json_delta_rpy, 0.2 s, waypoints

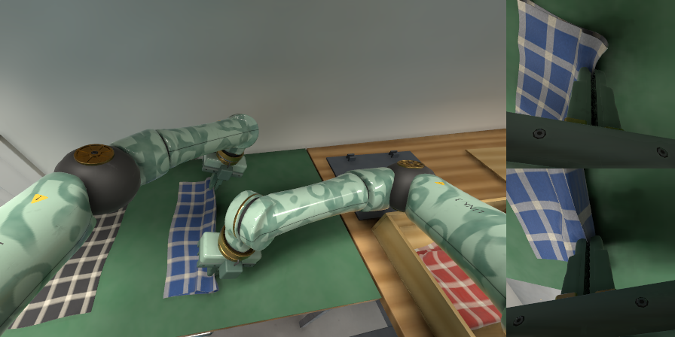R 337 45 24, 0 43 -90, -1 -90 -43, 2. L 576 36 25, 1 42 -91, -1 -91 -42, 2. Base. Head -10 46. Camera 180 -14 492, 68 -12 -72, -17 -98 0

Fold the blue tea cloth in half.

{"right": {"position": {"x": 0.1, "y": -0.3, "z": -2.0}, "rotation": {"roll": -0.2, "pitch": 0.1, "yaw": 0.0}, "grip": 0.00}, "left": {"position": {"x": 0.3, "y": 0.2, "z": -0.8}, "grip": 0.05}}
